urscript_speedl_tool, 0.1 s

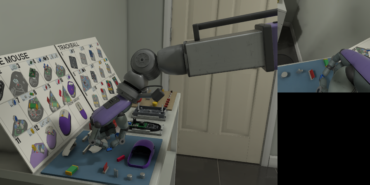R -73 319 568, 0 100 -1, -90 0 -44, 0, tips 18 37 104, 19 57 104, 7 32 74, -8 28 67, -16 31 58. Base. Camera 371, 0 29 96, 100 -1 0

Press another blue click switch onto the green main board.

speedl(in_tool([-0.170, -0.125, -0.001, 0.05, -0.01, 0.65]), a=5)
rq_move(255)
set_thumb([0.000, 0.000, 0.000])
set_index([0.000, 0.000, 0.000])
set_middle([0.000, 0.000, -0.014])
set_ring([0.001, 0.002, -0.009])
set_little([0.000, 0.000, 0.000])
set_base([0.000, 0.000, 0.00])
